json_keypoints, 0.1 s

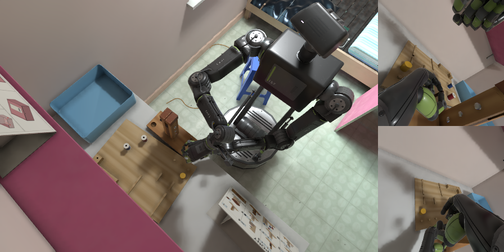R 596 -78 224, 0 0 -100, 88 -48 0, 7, tips 17 31 107, 18 63 108, 7 44 75, -10 41 66, -21 39 60. L 568 -195 102, 20 -98 -4, -98 -21 6, 0, tips 17 -36 106, 19 -54 108, 6 -44 64, -10 -42 57, -22 -41 52. Base. Camera 806 50 1261, -27 -23 -93, -67 75 1
{"right": {"points": [595.5, -78.0, 344.1, 583.9, -71.3, 224.1, 607.8, -84.2, 224.1], "thumb": [17.4, 31.2, 106.6], "index": [17.7, 63.1, 108.0], "middle": [6.7, 43.6, 74.5], "ring": [-10.0, 40.6, 65.7], "little": [-21.0, 38.8, 59.8]}, "left": {"points": [543.5, -77.5, 106.3, 558.3, -197.0, 102.4, 577.9, -192.8, 101.1], "thumb": [17.2, -36.4, 105.7], "index": [19.2, -54.0, 107.9], "middle": [6.4, -44.3, 64.2], "ring": [-9.7, -42.2, 57.0], "little": [-21.6, -41.4, 52.2]}, "base": [0.0, 0.0, 0.000]}

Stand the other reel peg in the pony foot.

{"right": {"points": [595.4, -78.0, 344.1, 583.8, -71.5, 224.1, 607.7, -84.4, 224.2], "thumb": [17.4, 31.1, 106.7], "index": [17.4, 62.8, 107.9], "middle": [6.6, 43.8, 74.6], "ring": [-10.1, 41.5, 64.8], "little": [-20.7, 38.7, 59.9]}, "left": {"points": [541.8, -82.4, 95.9, 558.2, -201.7, 95.5, 577.7, -197.3, 94.1], "thumb": [18.2, -38.4, 105.7], "index": [20.2, -49.0, 104.9], "middle": [6.3, -43.9, 64.4], "ring": [-9.8, -41.5, 57.6], "little": [-20.8, -40.6, 52.3]}, "base": [0.0, -0.1, 0.000]}
